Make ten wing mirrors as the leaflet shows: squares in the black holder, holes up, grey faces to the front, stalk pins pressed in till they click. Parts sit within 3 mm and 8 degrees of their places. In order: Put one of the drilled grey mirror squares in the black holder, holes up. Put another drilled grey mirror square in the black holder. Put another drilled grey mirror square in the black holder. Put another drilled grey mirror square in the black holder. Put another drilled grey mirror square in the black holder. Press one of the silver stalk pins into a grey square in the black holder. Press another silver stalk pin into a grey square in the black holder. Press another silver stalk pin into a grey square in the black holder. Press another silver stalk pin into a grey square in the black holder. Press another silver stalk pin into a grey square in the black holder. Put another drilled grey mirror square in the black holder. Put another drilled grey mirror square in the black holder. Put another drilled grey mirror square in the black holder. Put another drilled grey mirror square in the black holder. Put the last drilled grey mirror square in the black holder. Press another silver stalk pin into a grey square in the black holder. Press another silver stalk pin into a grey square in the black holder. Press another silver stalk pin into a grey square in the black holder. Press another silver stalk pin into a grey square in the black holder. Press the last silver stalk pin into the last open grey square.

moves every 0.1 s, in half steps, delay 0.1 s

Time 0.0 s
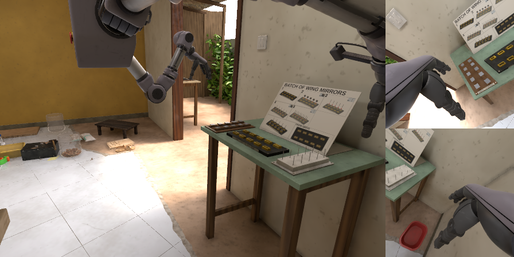C517 R600532359500600500591500542096t515488623i526605624m505606625r484606622l460602603e503464335 L512525569500600500409500458096t515512623i526395624m505394625r484394622l460398603e455541528

hold
R500496500 L500496500
R500486500e500486500 L500486500e500486500
R500472500e500470500 L500472500e498472499
R500458500e500458500 L500458500e500458500
R500450500e498458499 L500450500e504452501
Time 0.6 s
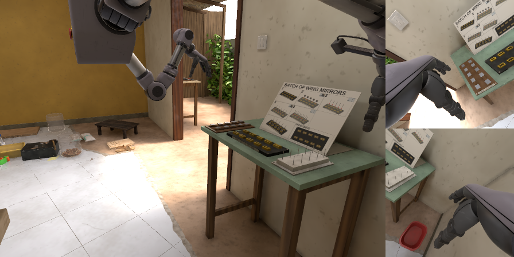C517 R600528359500600500591500542096t515488623i526605624m505606625r484606622l460602603e503461335 L512520569500600500409500458096t515512623i526395624m505394625r484394622l460398603e456538528

R500446500e498458499 L500446500e508450503
R500450500e498458499 L500450500e504454501
R500458500e500458500 L500458500e500458500
R500458500e500456500 L500458500e500456500
R500458500e500458500 L500460500e500458500
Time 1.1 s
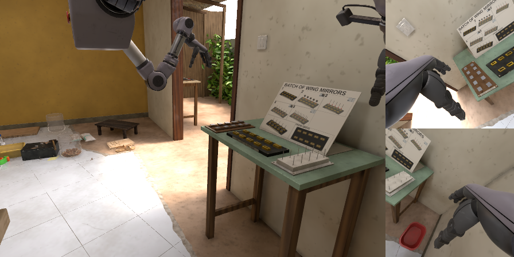C517 R600514359500600500591500542096t515488623i526605624m505606625r484606622l460602603e502448335 L512507569500600500409500458096t515512623i526395624m505394625r484394622l460398603e456523529

R500458500e500458500 L500458500e500458500
R500460500e500458500 L500460500e498458499
R500460500e500458500 L500458500e498458499
R500458500e500458500 L500458500e500458500
R500458500e500458500 L500460500e500458500
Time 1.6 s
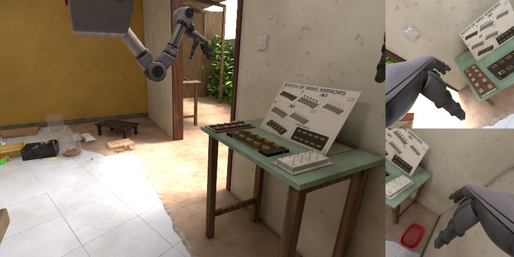C517 R600504359500600500591500542096t515488623i526605624m505606625r484606622l460602603e502439335 L512497569500600500409500458096t515512623i526395624m505394625r484394622l460398603e456514528

R500460500e500458500 L500462500e498460499
R500468500e502456501 L500468500e492462497
R500482500e502468501 L500480500e492474497
hold
hold
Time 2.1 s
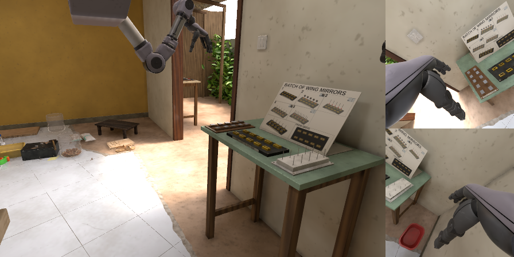C517 R600496359500600500591500542096t515488623i526605624m505606625r484606622l460602603e503428336 L512489569500600500409500458096t515512623i526395624m505394625r484394622l460398603e455505528

hold
hold
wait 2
Lm500512501r501507501l500501500
Lm500543488r503533498l504518506
Li500501500m500558464r505561474l510548499
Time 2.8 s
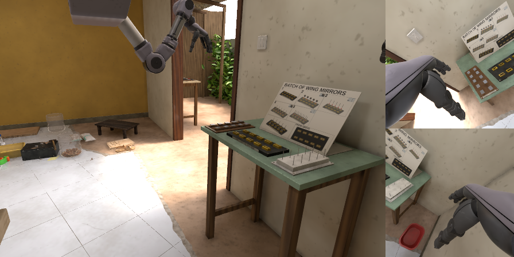C517 R600496359500600500591500542096t515488623i526605624m505606625r484606622l460602603e503428336 L512489569500600500409500458096t515512623i526395624m505402626r484398622l461400604e455505528

Lm500543455r504554453l512561473
Lm500519466r502529451l508542454
Lr500507473l502515460
Lm500502493
Lm500501495r500500495l500500494
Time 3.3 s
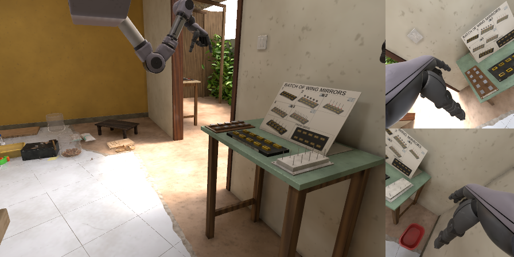C517 R600496359500600500591500542096t515488623i526605624m505606625r484606622l460602603e503428336 L512489569500600500409500458071t515512623i526396624m505456578r489460570l473462563e455505528

L497504500t500497501i499507501
R498500503 L488510499498500499500t500494501i499511501
R495500509502498501500 L478522496496500499500t500491501i499512501
R493502515502496501500 L467536497493502499500t500490500i499511500
R493504522502494501500 L454552497491502498500t500490500i499510500
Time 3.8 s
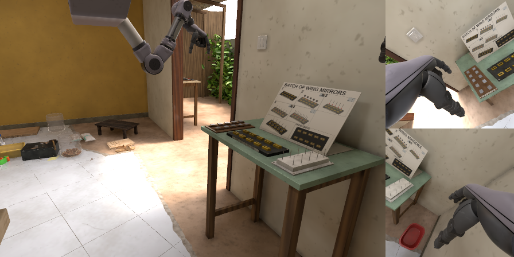C517 R599496360500600501590500543096t515488623i526605624m505606625r484606622l460602603e502429335 L509492568501600498409500458057t515504624i525408626m505457574r489460566l473463560e448509530

R489506527502494501500 L437568497487502497500t500489500i499511500
R487506530503492502500 L425580493485502496500t500489500i499511500
R485506536505490504500 L422582493484502498500t500489500i499511500
R484504541505490504500 L423582491482502497500t500489500i500505500
R481504544503490502500 L423584491482502497500t500490500i500504500
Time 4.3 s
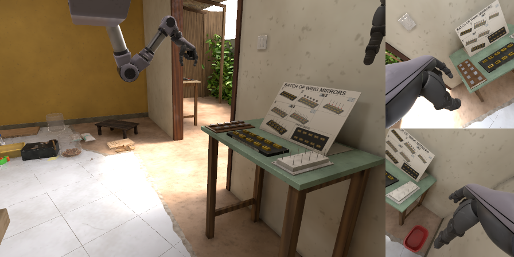C517 R596498368498600503587501549096t515488623i526605624m505606625r484606622l460602603e503428336 L492511566502599487408497460032t515488624i523425626m505457574r489460566l473463560e405514543

R476508544503490502500 L421584492484504495500t500494500i499508499m500500499r500500499l500500499
R477506543505490504500 L423582491484504495500t500503500i500501500m500499500r500500499
R477504546505488504500 L425582493484502495500t500502500i500499500r500500501
R475504549505488504500 L423586491482502497500t500498500i500497500m500500501r500500501
R475504546505488504500 L425584493484502495500t501486498i499512497m500500499r500500499l500499499
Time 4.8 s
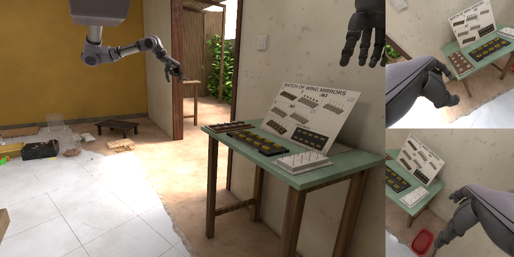C517 R591499378495600506582501557096t515488623i526605624m505606625r484606622l460602603e502429335 L474530563504597475407494463027t515484624i523428625m505456574r489460566l473463559e368493557

R473502545505488504500 L425584493484502495500t500499500i500501500m500501500r500500499l500500501
R471502544504488505500 L422584493484502495500t500499500i500500501l500500501
R471502541505488504500 L425584493485502496500t499504501i500493502m500500501r500500501
R472502539505488504500 L424584494484502498500
R472502536505490504500 L423584491484502498500i500498500
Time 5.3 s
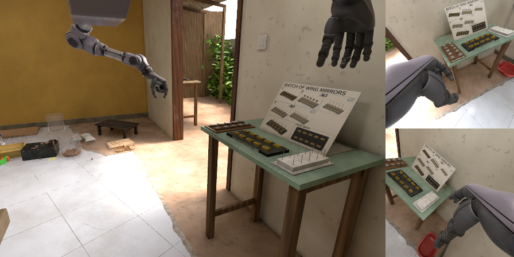C517 R583500390491599508576502565096t515488623i526605624m505606625r484606622l460602603e502429335 L455552560507592461406493466020t515479624i523430626m505457574r489460566l473463560e353475560

R476500534505492504500 L428578495485502496500
R477500530503492502500 L434572494487502497500
R480500525503492502500 L448556495490502500500
R484500521503494502500 L467536497493502499500
R488500516502496501500 L484518498
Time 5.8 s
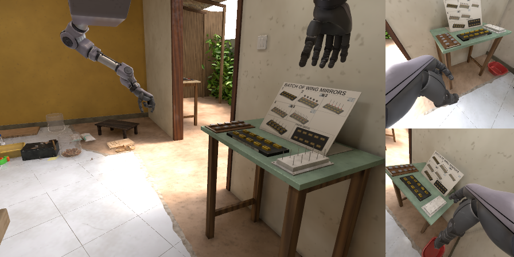C517 R576500399487599511570501572096t515488623i526605624m505606625r484606622l460602603e502429335 L436572557509586449406491468022t515479625i523428626m505456575r489460566l473463560e350476556

R491500511502498501500 L488514499497502500500
R494500505502498501500 L490510500
L494506501
L499500502500500500500
hold
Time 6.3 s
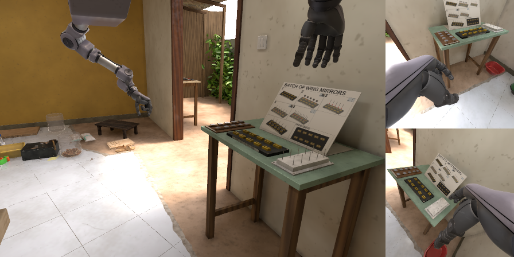C517 R574500401486598511568501573096t515488623i526605624m505606625r484606622l460602603e502429335 L434574557509585448405491469022t515479625i523428626m505456575r489460566l473463560e350476556

hold
B500501499
B500503494
L500500500 B500507486
B501511477
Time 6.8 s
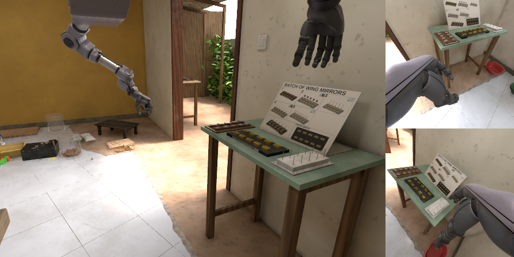C517 R573500400486598512569501572096t515488623i526605624m505606625r484606622l460602603e501429335 L435574558508585448405491470022t515479625i523428626m505456575r489460566l473463560e351476557

B501515468
B501518460
B501522453
B502525447
B503528441
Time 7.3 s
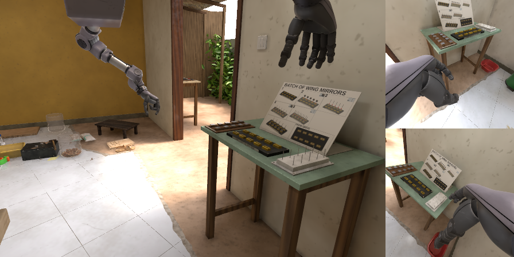C517 R559500387488598514580501560096t515488623i526605624m505606625r484606622l460602603e477429335 L447574565500585447401491486022t515479625i523428626m505456575r489460566l473463560e365476577

B503530435
B503533429
B503535425
L500500500 B504538420
B504539417
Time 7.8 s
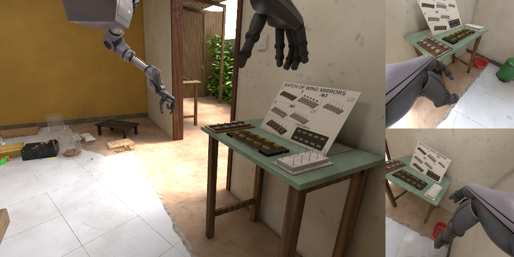C517 R536500373492598516591501541096t515488623i526605624m505606625r484606622l460602603e448429339 L467574571488585448401491508022t515479625i523428626m505456575r489460566l473463560e386476600

B505540414
B505541413
B505541412
B504541412
B504540413
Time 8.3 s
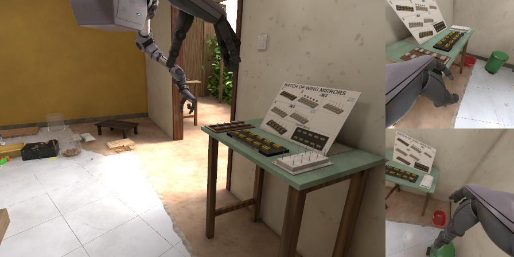C517 R497500363498598518600501507096t515488623i526605624m505606625r484606622l460602603e399430363 L499574572471585456410491542022t515479625i523428626m505456575r489460566l473463560e437477628

B504538418
B504538418
B504537421
B504535425
B503532432
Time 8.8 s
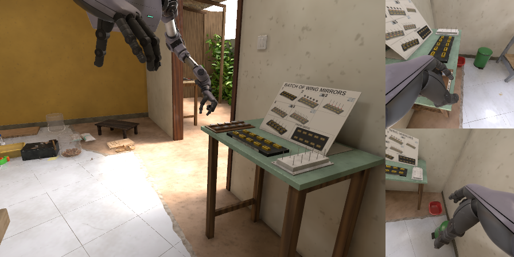C517 R465500364503598518598501481096t515488623i526605624m505606625r484606622l460602603e374430387 L522574566460585465423491564022t515479625i523428626m505456575r489460566l473463560e472477635

B502530437
B502527443
B502524449
R501498498 B502520457
B501516465
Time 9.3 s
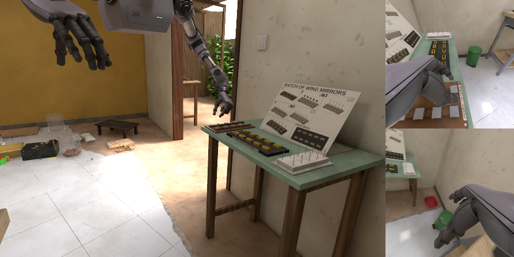C517 R440500372507598517591501460096t515488623i526605624m505606625r484606622l460602603e354429418 L540574556454585475440491579022t515479625i523428626m505456575r489460566l473463560e511477634

B501512473
B500509481
B500505489
hold
hold
